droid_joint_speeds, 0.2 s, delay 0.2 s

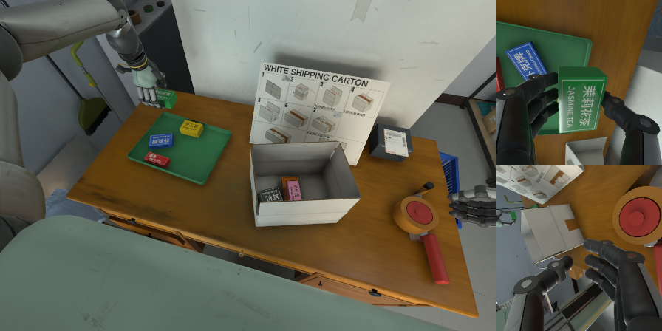R joints 80 87 -92 90 -60 48 -158, 459 -420 203, 16 75 -64, -13 -62 -77, 15, tips 0 -18 145, 23 15 146, 0 15 147, -23 15 146. L joints 99 50 -116 60 -65 12 -78, 656 501 165, 19 0 -98, 98 0 19, 51, tips 0 34 145, 23 -34 147, 0 -34 147, -23 -34 147. Torso joints 769. Base. Head 15 57. Camera 122 18 697, 52 14 -84, 26 -96 0

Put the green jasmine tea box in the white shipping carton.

[0.01, 0.00, 0.00, 0.00, -0.01, 0.00, 0.00, 0.88, 0.000, 0.000, 0.000, 0.000, 0.000, 0.000, 0.000, 0.000, 0.000, 0.000, 0.000, 0.000, 0.48, -0.08, -0.27, 1.12, -0.03, -0.06, 1.26, 0.72, 0.000, 0.000, 0.000, 0.000, 0.000, 0.000, 0.000, 0.000, 0.000, 0.000, 0.000, 0.000, -0.003, 0.000, 0.000, 0.00, 0.00, 0.00]
